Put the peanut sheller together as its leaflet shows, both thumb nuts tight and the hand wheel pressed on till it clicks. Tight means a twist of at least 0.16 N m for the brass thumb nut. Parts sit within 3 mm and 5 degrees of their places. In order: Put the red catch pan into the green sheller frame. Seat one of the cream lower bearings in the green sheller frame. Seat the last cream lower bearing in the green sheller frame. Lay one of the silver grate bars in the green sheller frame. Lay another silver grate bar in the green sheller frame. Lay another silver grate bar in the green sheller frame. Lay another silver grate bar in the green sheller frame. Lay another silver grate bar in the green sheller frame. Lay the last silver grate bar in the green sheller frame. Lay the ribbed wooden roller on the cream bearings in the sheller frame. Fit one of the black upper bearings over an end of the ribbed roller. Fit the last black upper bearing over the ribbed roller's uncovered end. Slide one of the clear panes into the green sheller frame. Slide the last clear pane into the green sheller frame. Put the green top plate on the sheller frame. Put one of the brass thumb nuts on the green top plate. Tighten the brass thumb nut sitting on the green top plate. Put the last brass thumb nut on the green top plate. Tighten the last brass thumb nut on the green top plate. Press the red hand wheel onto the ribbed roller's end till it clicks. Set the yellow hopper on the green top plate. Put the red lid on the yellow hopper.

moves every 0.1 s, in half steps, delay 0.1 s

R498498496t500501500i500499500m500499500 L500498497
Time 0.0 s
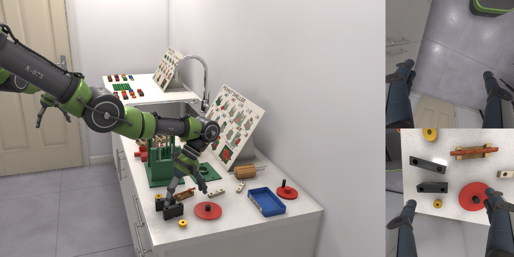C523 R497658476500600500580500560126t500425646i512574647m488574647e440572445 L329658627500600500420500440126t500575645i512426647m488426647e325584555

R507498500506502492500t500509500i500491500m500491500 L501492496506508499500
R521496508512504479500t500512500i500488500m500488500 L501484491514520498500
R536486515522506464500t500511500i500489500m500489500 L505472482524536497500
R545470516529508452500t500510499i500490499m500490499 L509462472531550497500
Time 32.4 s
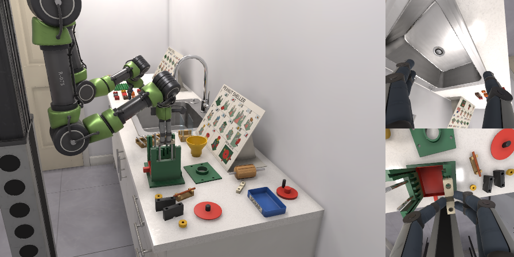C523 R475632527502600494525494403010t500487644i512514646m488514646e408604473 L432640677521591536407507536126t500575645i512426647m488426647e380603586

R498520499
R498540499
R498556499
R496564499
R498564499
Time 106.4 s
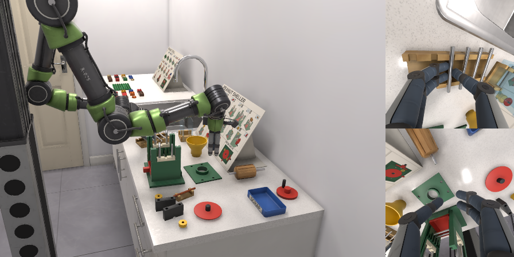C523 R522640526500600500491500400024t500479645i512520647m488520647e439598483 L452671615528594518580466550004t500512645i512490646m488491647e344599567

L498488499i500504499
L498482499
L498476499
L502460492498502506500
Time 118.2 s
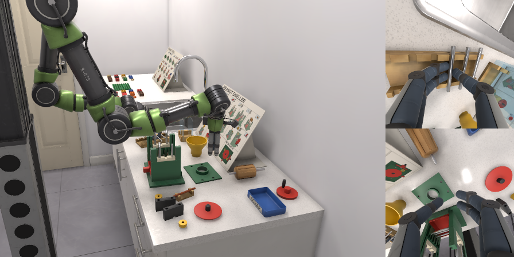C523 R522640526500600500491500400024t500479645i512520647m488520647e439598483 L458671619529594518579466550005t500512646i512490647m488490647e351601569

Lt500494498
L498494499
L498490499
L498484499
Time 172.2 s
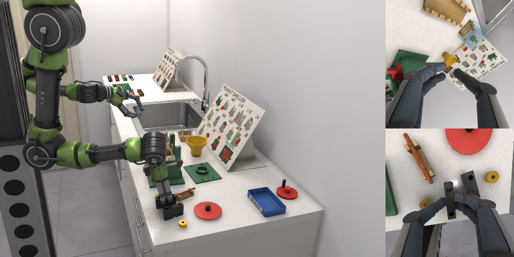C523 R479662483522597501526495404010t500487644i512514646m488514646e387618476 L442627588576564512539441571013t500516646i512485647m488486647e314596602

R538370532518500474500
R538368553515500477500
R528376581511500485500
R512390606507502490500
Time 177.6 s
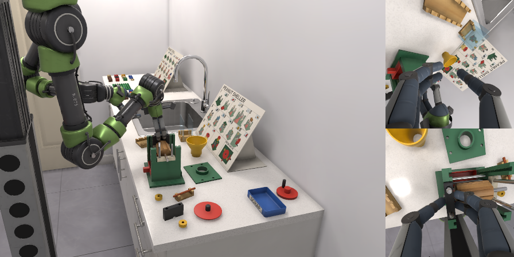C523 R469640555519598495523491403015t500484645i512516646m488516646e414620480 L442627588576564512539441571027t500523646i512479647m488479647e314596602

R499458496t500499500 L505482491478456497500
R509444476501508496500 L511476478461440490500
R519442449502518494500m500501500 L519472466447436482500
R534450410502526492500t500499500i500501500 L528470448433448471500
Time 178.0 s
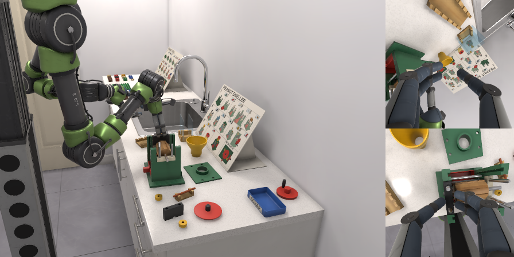C523 R469635554519598495523491403017t500483645i512517646m488517646e415620481 L443624588574564519523449583027t500523646i512479647m488479647e324602607

R543462377502528492500t500498500m500502500 L537470434424464460500
R550472356501528490500t500498501i500501500 L544472423418476454500
R552478351501526490500 L548474416415482451500
R552482349501524490500i500501500 L554476412414482453500
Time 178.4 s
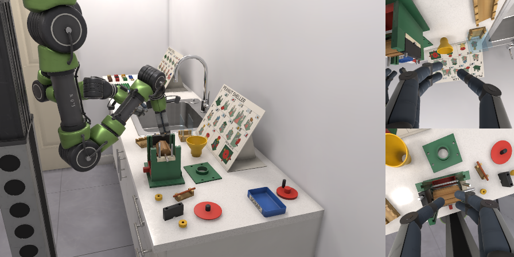C523 R477627534523597494506492400020t500481645i512518646m488518646e410621474 L450619577584554511492492599027t500523646i512479647m488479647e339611604

R554486349501522490500 L558480407413480455500
R557488348500522492500 L559484401412476459500
R557488348500522492500 L561488395410472465500
R557490348500522492500 L563490388409468470500
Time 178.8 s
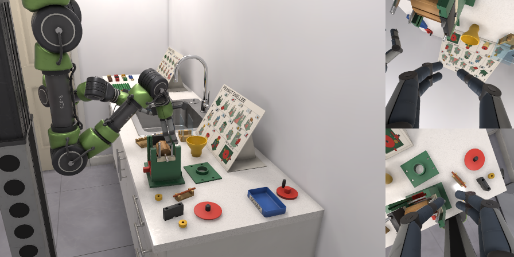C523 R486625509527596492493494400021t500481646i512518646m488519646e405621472 L460616561595533501485543589027t500523646i512479647m488479647e350616598

R555490347501522490500 L563490383409466475500
R555492347501522490500 L562492377410462481500
R555492345501522490500 L559494374410460485500
R555494345501522490500 L558498369411456492500
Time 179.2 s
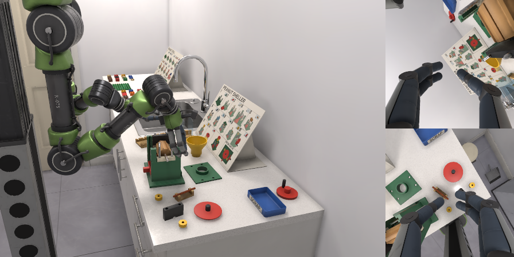C523 R495623488530595490482496402021t500481646i512518646m488519646e405621473 L470614544598521506480579558027t500523646i512479647m488479647e362619588

R555494347503522490500 L555502368411452496500
R557496348503522490500 L550506369413450503500
R555498347503524490500 L543510371415448506500
R554500349503524490500 L538514374417446510500
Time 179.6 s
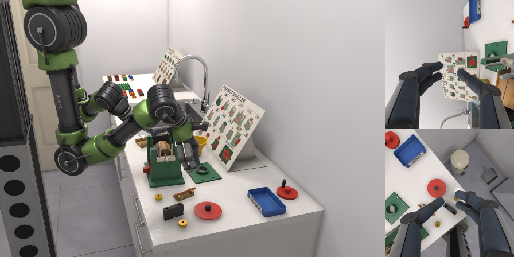C523 R505623460533594489468500405021t500481646i512518646m488519646e415620471 L481615520594525523474597499027t500523646i512479647m488479647e383619565

R550502354503526489500 L530518380418442515500
R544508375503526489500 L524524386421440520500
R533512404503526489500 L517530394422438522500
R519512439503518490500 L513536403425438525500
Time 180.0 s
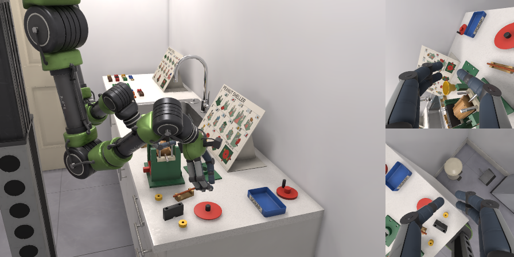C523 R514624436537592486455505411021t500481646i512518646m488519646e422619465 L486619500581546537476582448027t500523646i512479647m488479647e396613548

L508542412429436529500
L505550420430434531500
R498498499 L503556428433434536500
L500566437434432539500
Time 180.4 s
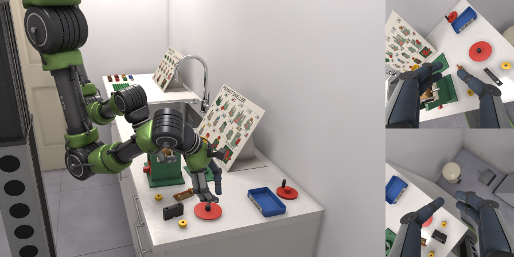C523 R516625431539591485450507414021t500481646i512518646m488519646e422619464 L487625487560570539489556418027t500523646i512478647m488479647e403608541

L500574446438430540500
L499586456442428541500
L500594465445428542500
L501600477450432541500
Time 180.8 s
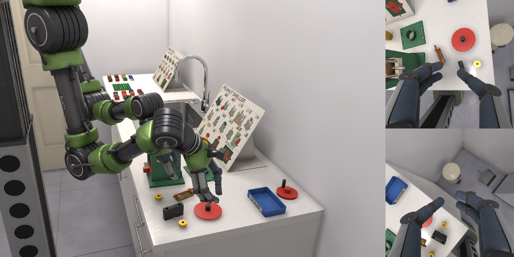C523 R516625431539591485450507414021t500481646i512518646m488519646e422619464 L487640475524594526521521405027t500523646i512478647m488479647e411603538

L502600488457438539500
L501578498470454529500
hold
hold
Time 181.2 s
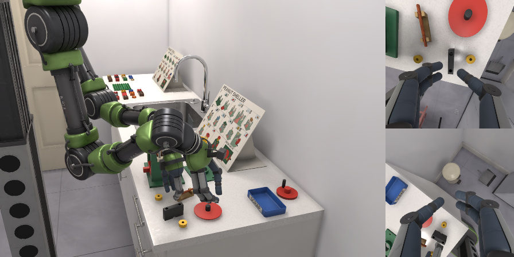C523 R516625431539591485450507414021t500481646i512518646m488519646e422619464 L487654472499600509547509412027t500523646i512478647m488479647e414602540

hold
hold
hold
hold
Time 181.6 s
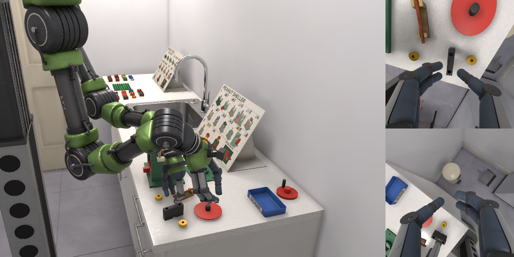C523 R516625431539591485450507414021t500481646i512518646m488519646e422619464 L486656472496600506550508414027t500523646i512478647m488479647e414602541

hold
R499496504 L501500504
R498496506 L500500506
hold
hold
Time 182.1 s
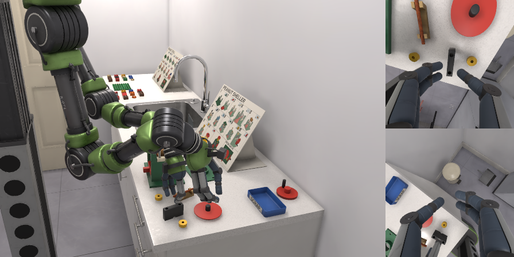C523 R516625431539591485450507414021t500481646i512518646m488519646e422619464 L487656473496600506550507414027t500523646i512478647m488479647e414602541

hold
L498502501
L496522501
L496546501
L496558501
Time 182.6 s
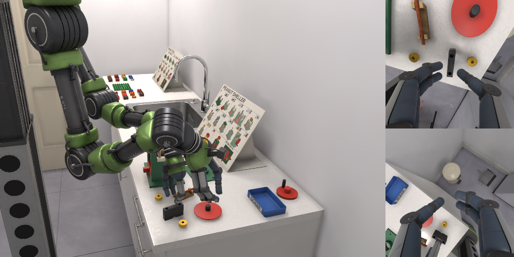C523 R516625431539591485450507414021t500481646i512518646m488519646e422619464 L487658473496600506550507414027t500523646i512478647m488479647e414603541

L496556501498500499500
L498538501
hold
hold
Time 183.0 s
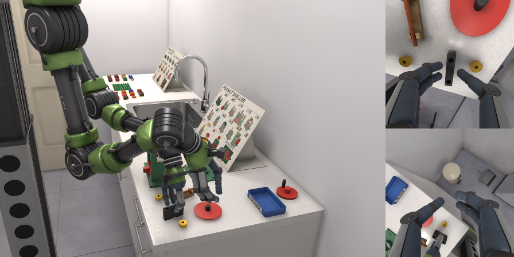C523 R516625431539591485450507414021t500481646i512518646m488519646e422619464 L487666473496600506550507414027t500523646i512478647m488479647e414603541

hold
hold
Lt500495500i500505500m500504500
Li500506500m500505500
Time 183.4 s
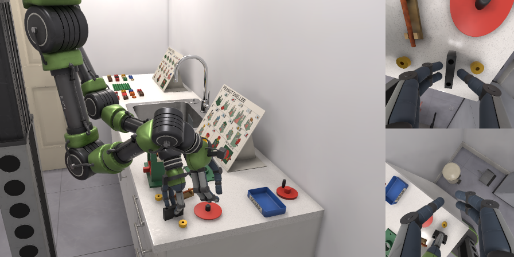C523 R516625431539591485450507414021t500481646i512518646m488519646e422619464 L487667473496600506550507414026t500522646i512479647m488479647e414603541

Lt500495500i500506500m500505500
Lt500494500i500506500m500505500
Lt500495500i500506500m500505500
Lt500494500i500506500m500505500
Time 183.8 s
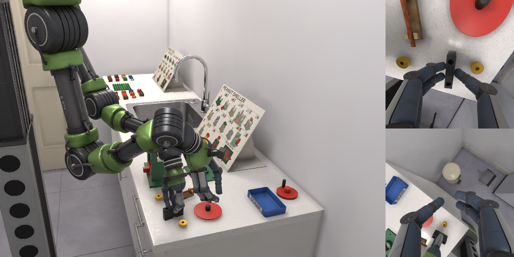C523 R516625431539591485450507414021t500481646i512518646m488519646e422619464 L487667473496600506550507414014t500516646i512485647m488485647e414603541

Lt500495498i500505498m500503499
Lt500485493i500512495m500510496
Lt500476487i500519491m500518492
L497494503t500474485i500521489m500520490
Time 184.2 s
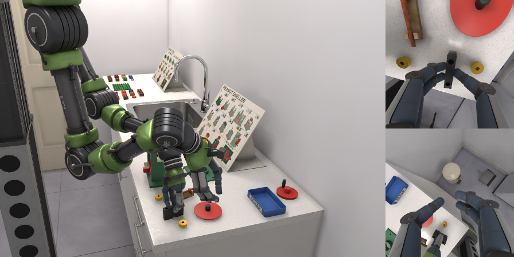C523 R516625431539591485450507414021t500481646i512518646m488519646e422619464 L487667473496600506550507414011t500514645i512486647m488486647e414603541

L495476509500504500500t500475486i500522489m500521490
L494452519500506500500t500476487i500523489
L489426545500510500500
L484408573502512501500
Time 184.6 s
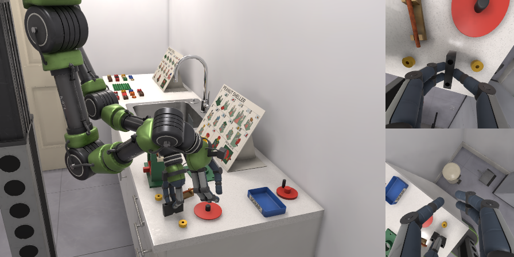C523 R516625431539591485450507414021t500481646i512518646m488519646e422619464 L486661475497600506548507412010t500513644i512486647m488486647e413604544

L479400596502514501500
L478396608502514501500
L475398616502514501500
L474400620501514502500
